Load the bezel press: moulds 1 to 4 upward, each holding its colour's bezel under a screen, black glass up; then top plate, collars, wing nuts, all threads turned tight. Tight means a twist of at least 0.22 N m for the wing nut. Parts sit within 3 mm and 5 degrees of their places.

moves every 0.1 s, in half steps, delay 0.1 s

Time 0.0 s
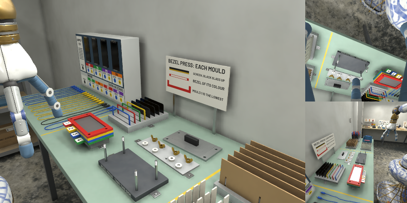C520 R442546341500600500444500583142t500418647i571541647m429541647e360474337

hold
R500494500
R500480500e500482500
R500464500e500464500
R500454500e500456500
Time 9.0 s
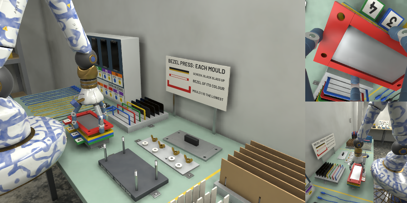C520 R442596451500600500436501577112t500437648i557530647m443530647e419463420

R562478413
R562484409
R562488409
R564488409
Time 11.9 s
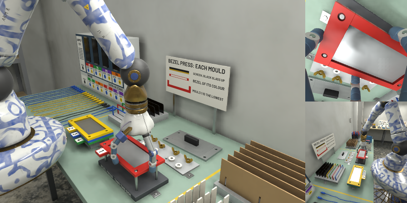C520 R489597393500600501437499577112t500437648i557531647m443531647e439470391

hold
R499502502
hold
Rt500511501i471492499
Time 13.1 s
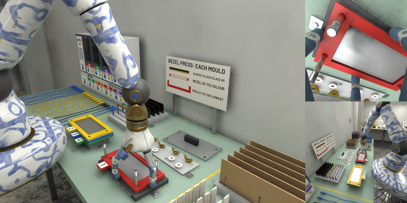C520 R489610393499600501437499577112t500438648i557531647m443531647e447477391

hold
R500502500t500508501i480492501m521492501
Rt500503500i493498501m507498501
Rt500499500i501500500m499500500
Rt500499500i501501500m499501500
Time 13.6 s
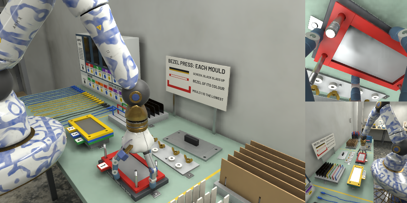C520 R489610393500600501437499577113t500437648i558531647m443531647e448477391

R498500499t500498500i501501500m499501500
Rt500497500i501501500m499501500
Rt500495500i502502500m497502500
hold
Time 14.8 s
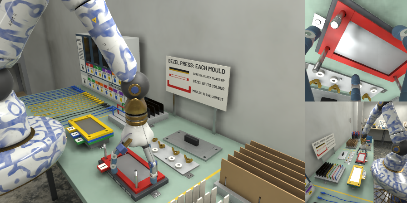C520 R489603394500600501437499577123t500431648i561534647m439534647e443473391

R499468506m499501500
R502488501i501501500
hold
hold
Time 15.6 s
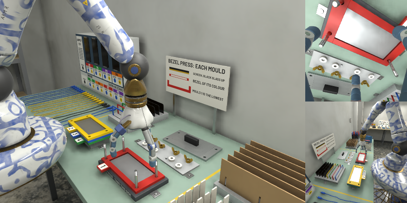C520 R488593398500600501440499580120t500433647i560534647m440534647e437468393

R482490576499534502500t500507499i491495499m509495499
R481496583500536500500t500504500i491495500m509495500
R478494584500538500500t500503500i490495500m510494500
R478494584502538501500t500505500i489494500m511494500
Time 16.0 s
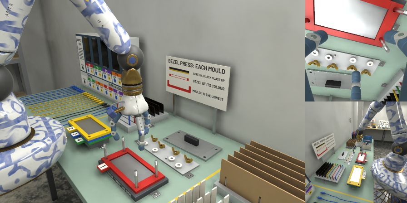C520 R484591415500600500462500592096t500443647i548527647m452528647e433466401

R480496584502538501500t500507500i490494500m510494500
R480496584500538500500t500508500i490494500m510494500
R480494584500538500500t500508500i490494500m510494500
R480494584500538500500t500510500i489494500m511494500
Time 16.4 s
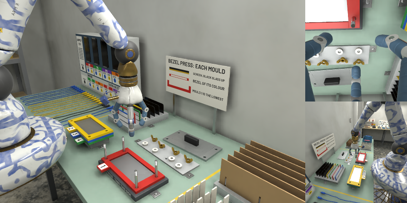C520 R479590433500600500490500599071t500451647i536520647m465520647e430466411

R480496584500538500500t500512500i489494500m511494500
R480496584502538501500t500512500i489494500m511494500
R480496584502538501500t500513500i489494500m511494500
R481496583500538500500t500513500i489494500m510494500
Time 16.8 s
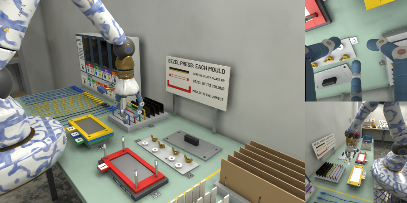C520 R475589452500600500518500598042t500465647i523513647m477513647e428467420

R481494583500538500500t500513500i495497500m505497500
R480494584500538500500t500512499i496497499m504497499e484514548
R480494584502538501500t500505498i493495497m508495497e483516550
R480496584502538501500t500502500i498499500m502499500e485518546
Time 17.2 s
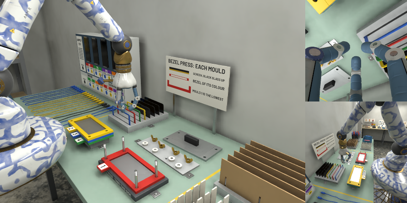C520 R471588471500600500546500589019t500481647i515509647m485508647e425470430

R480496584500538500500t500502500i498499499m502499499e487518545
R478496584500538500500t500509497i492495495m508495495
R481498578501536498500t500501500i501500500m499501500
R486506560501528498500t500499501i503502502m496502502
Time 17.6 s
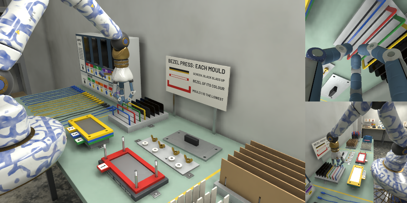C520 R466587489500600500569500573006t500487645i509505643m492505643e422474440

R490514540500518500500
R496512520502510501500
R500506509
R499502502
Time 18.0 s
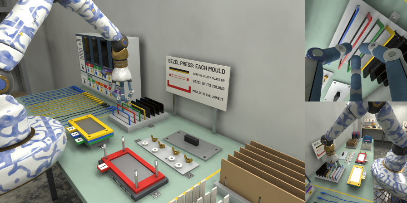C520 R464589497500600500577500563015t500484646i513507646m486508646e421478447

hold
R500500500
hold
R501504498
R505524496
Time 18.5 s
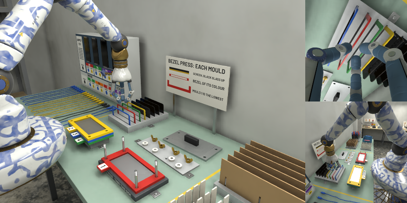C520 R464589497500600500577500564015t500484646i513508646m486508646e421478447

R506544492
R506540494
R501524498
hold
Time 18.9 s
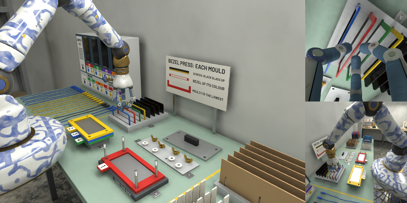C520 R465597496500600500577500564015t500484646i513508646m486508646e424481449

hold
R500500500
hold
Rt500503500i498499500m502499500
Rt500505500i496498500m504498500
Rt500505500m504498500
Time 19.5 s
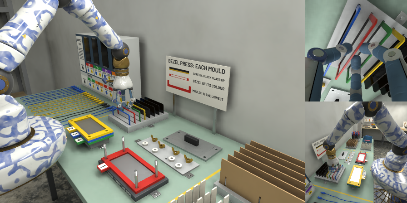C520 R465598496500600500577500564013t500485647i512507647m487507647e424482449

Rt500505500i496498500m504498500
Rt500505500i496497500m504498500
Rt500499500i495497500m501500500
Rt500499499i495496499
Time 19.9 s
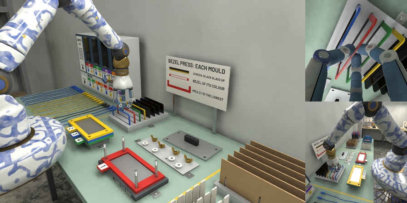C520 R465598496500600500577500564005t500490647i509506647m491506647e424482449

Rt500506497i495496497m505496497
Rt500513494i489493491m513492492
Rt500518491i483489486m519489487
R500498500t500518490i482488485m519488486
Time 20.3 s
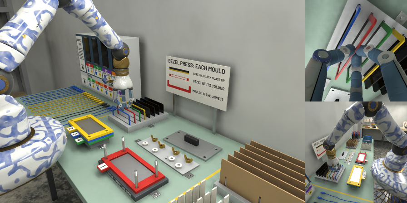C520 R465598496500600500577500564001t500490646i506505646m493505646e424482449

R500488500t500517491i482488487
R500474500
R500458500i483488487
R501442498
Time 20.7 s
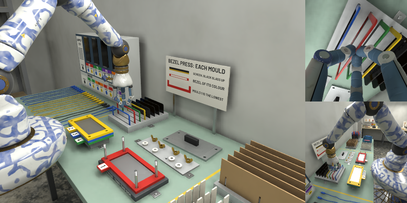C520 R465594496500600500577500564000t500491646i505505646m494505645e423481448

R505426487497500501500
R509418471495500504500
R518440441490500510500
R524468413486500518500
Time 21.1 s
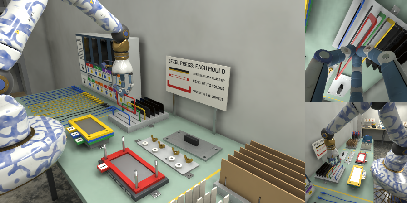C520 R466578491498600498577503564000t500491646i505505646m494505645e420474442

R528490400484500521500
R529500395482500520500
R528506397482500520500
R528508397482500520500
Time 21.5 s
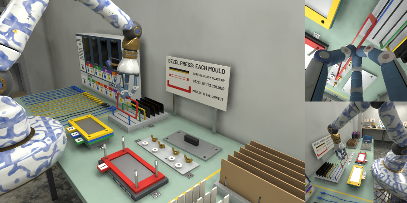C520 R472576469484598487575521562000t500491646i505505646m494505645e425473436

R529506395482500520500
R529506395482500520500
R528506397482500520500
R527506399483500518500
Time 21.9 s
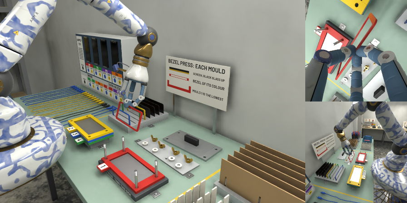C520 R477577446469592475571539559000t500491646i505505646m494505645e434475432

R528506397483500518500
R528510397483500518500e542532493
R528518400483500518500
R525530407483498518500
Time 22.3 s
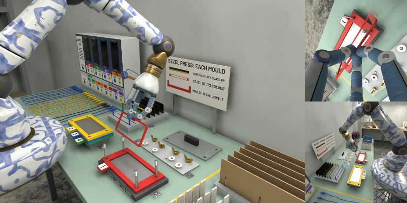C520 R483579424457583465564555553000t500491646i505505646m494505645e443481429

R515552429484498517500
R503568456488500514500
R497560480491500509500
R496542491
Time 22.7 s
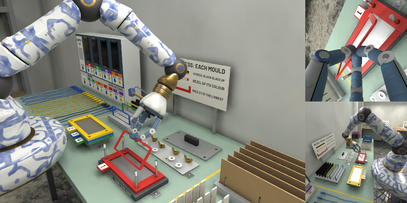C520 R485590410447573458557568547000t500491646i505505646m494505645e454493429

R496524498497500501500
R498510499
hold
R500500500
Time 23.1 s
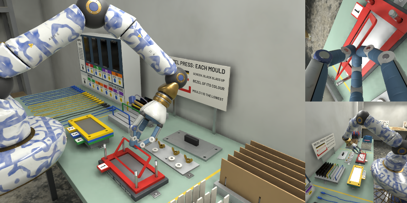C520 R485595409446572456556569545000t500491646i505505646m494505645e456497430

hold
hold
R494502499498496499500t500517490i483489488
R489506499496494495500
R490510502
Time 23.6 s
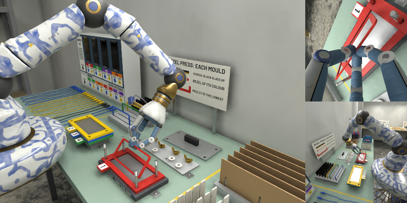C520 R484596409448572454556569546000t500491646i505505646m494505645e456497431

R493512501498498499500
R494510499
R493504501
R496502500502502501500
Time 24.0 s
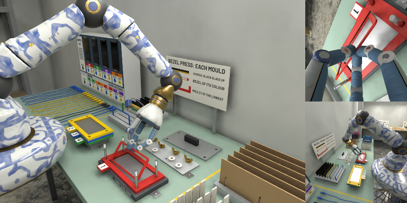C520 R482598409449572453556569546000t500491646i505505646m494505645e455497432

R498504495504506502500
R500504491504506505500
R499504493504504505500
Rt500516491i482488486
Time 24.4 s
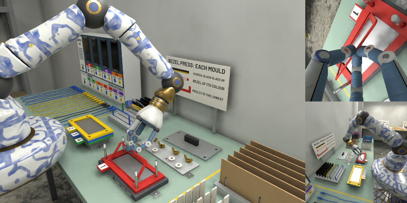C520 R482599408446572456556570545000t500491646i505505646m494505645e456497431

hold
hold
Rt500508496i491494494m509494494
Rt500501500i500500501m501500500
Rt500499500i501500500m499500500
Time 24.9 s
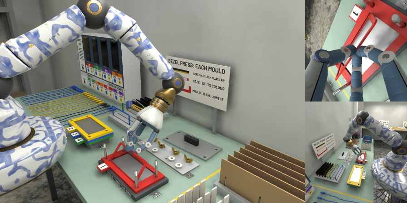C520 R482599408445572457556570546001t500491647i506505646m494505646e457498430

Rt500499500i501500500m499500500
Rt500498499i501500499m499500499
Rt500498499i502501499m498501499
Rt500495499i506502500m496502500
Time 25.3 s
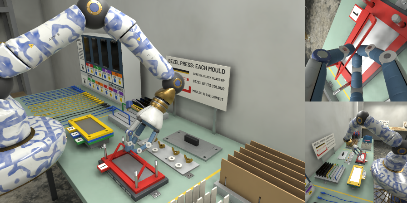C520 R482599408445572457556570546005t500488647i507506646m492506646e457498430

Rt500496500m495502501
Rm496501501
hold
R504506502i501500500
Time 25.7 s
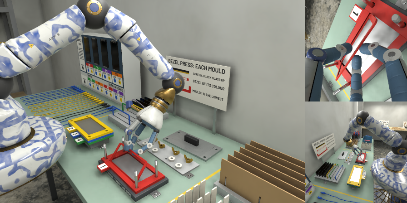C520 R482599408445572457556570546014t500484646i513508646m488508646e457498430

R510516507i501500500m499500500
R512522511
R513520509
R510520507
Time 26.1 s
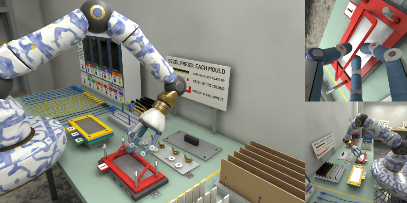C520 R484602410445572457555570545016t500484647i514508647m487508646e459501431

R508520506
R508516506
R508508506
R508504506
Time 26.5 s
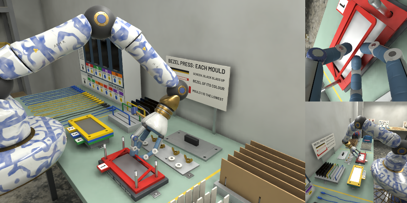C520 R486606411445572457555570545016t500484647i514508647m487508646e460505431

R509502509
R510498510
R513492509
R509478514504500493500
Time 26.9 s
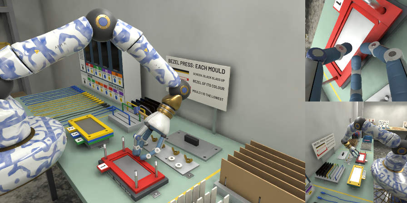C520 R488606413445572457556570546016t500484647i514508647m487508646e461507432

R497460519513500484500
R488448523518500480500
R489450521518502480500
R492462519514502482500
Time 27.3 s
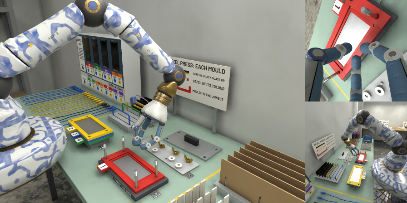C520 R487598417454581464563558551016t500484647i514508647m487508646e456496430

R493474512508500489500
R496484507506500494500
R499494502
hold
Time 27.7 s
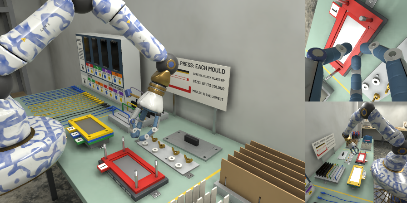C520 R487593420461587470568550555016t500484647i514508647m487508646e449487428

hold
hold
R498498524502500496500
R495498552506500494500
R494496576507500490500
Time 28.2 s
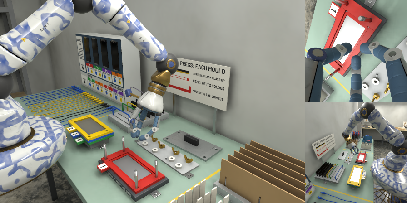C520 R487593422461587470568549555016t500484647i514508647m487508646e449486428

R492494591509500487500
R491494602512500486500
R488496607512500486500
R490496608512500486500
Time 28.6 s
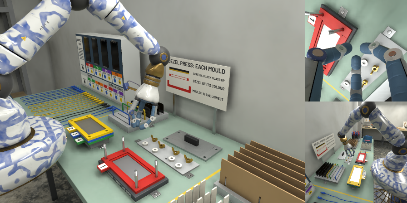C520 R485592441469592476572539558016t500484647i514508647m487508646e444484433

R490494608512500486500
R490494608512500486500
R490496608512498486500
R490496608513498484500e473508538
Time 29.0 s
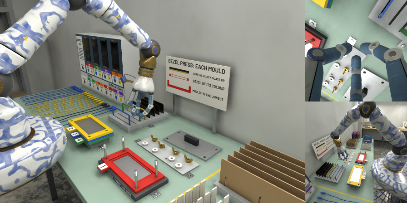C520 R483591465479596484575526561016t500484647i514508647m487508646e439485440

R490496608513500484500
R490496608512500486500
R491496606512500486500
R491496593512500486500
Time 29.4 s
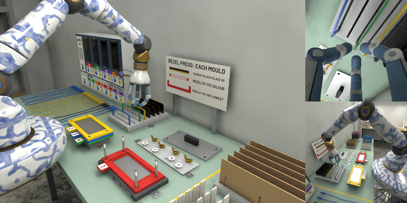C520 R481590489490599492577513563016t500484647i514508647m487508646e434488448

R493496578510500490500
R495498561509500491500
R496498546506500492500
R498498524
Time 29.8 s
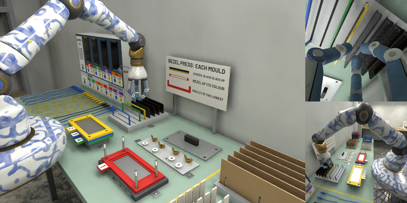C520 R480590507498600499577502564016t500484647i514508647m487508646e431492454

R500500509
hold
hold
hold
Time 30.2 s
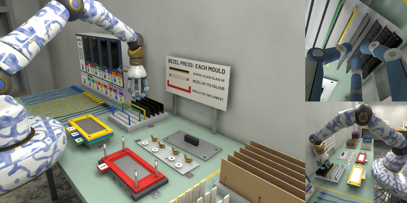C520 R480590510500600500577500564016t500484647i514508647m487508646e430493455

hold
R504524493
R507546488
R505542491
R502524496
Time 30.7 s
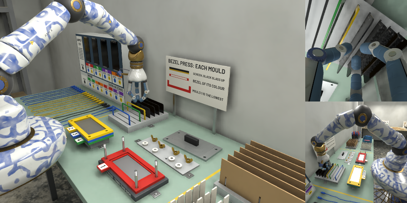C520 R481595509500600500577500564016t500484647i514508647m487508646e431494456

R500510500
hold
R500500500
hold
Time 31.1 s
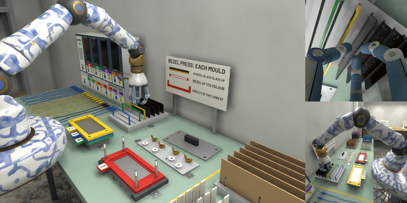C520 R481598508500600500577500564016t500484647i514508647m487508646e432496456

Rt500503500i498499500m502499500
Rt500505500i496497500m504498500
Rt500505500
Rt500505500i496497500m504498500
Rt500505500i495497500m504497500
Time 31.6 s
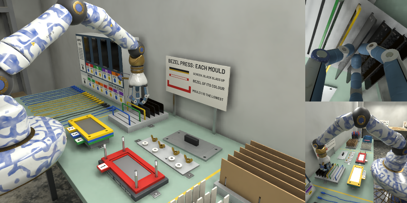C520 R481598508500600500577500564008t500489647i511506647m490506646e432496456

Rt500500499i499500500m504497500
Rt500499499i500500499m505497500
Rt500502499i498498499m502498499
Rt500510497i490494495m507495495
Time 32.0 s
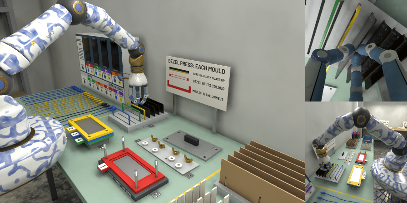C520 R481598508500600500577500564004t500488647i509506647m493505647e432496456

Rt500516493i483490490m514491490
R500498500t500518490i480488486m519488486
R500488500m518488485
R500474500t500517490
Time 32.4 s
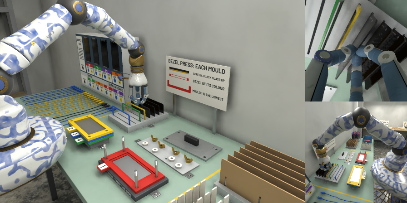C520 R481598508500600500577500564000t500491647i506505646m494505646e432496456

R500456500
R501440498i482487487m518487487
R501422494499500502500
R500412482498500504500
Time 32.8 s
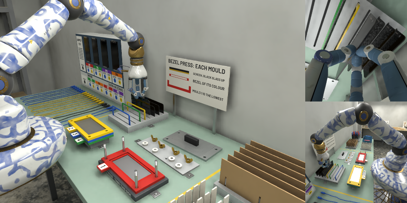C520 R481587508500600500577500564000t500492647i505505646m494504646e431492454

R504436450494500508500
R508470413488500514500
R508492396486500518500
R508500391483500518500
